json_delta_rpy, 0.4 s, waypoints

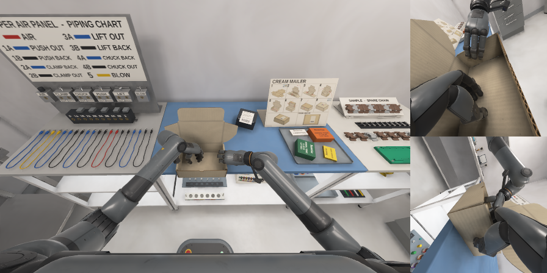R 510 -104 900, 56 21 -80, -2 97 25, 4, tips 17 41 121, 25 61 123, 6 63 125, -14 66 122. L 515 56 880, -5 2 -100, -42 91 4, 26, tips 17 -25 124, 25 -68 124, 6 -68 124, -15 -69 121. Base. Head 0 49. Camera 125 0 1515, 66 0 -75, 0 -100 0

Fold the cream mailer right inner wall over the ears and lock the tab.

{"right": {"position": {"x": 5.0, "y": 0.0, "z": -15.0}, "rotation": {"roll": -2.1, "pitch": -0.3, "yaw": -0.5}, "grip": 0.00, "thumb": {"thumb_x": 2.8, "thumb_y": 9.6, "thumb_z": -3.5}, "index": {"index_x": 0.0, "index_y": -1.4, "index_z": 0.0}, "middle": {"middle_x": 0.0, "middle_y": -8.5, "middle_z": -3.6}, "ring": {"ring_x": 0.0, "ring_y": -8.0, "ring_z": -3.1}}, "left": {"position": {"x": -2.7, "y": 3.2, "z": -15.8}, "rotation": {"roll": 0.8, "pitch": 1.7, "yaw": -0.2}, "grip": 0.37, "thumb": {"thumb_x": 0.0, "thumb_y": -0.1, "thumb_z": 0.0}, "index": {"index_x": -0.1, "index_y": 0.3, "index_z": 0.1}, "middle": {"middle_x": 0.0, "middle_y": -18.3, "middle_z": 5.2}, "ring": {"ring_x": 0.3, "ring_y": -0.1, "ring_z": 0.0}}, "head": {"pan": -0.1, "tilt": 0.0}}
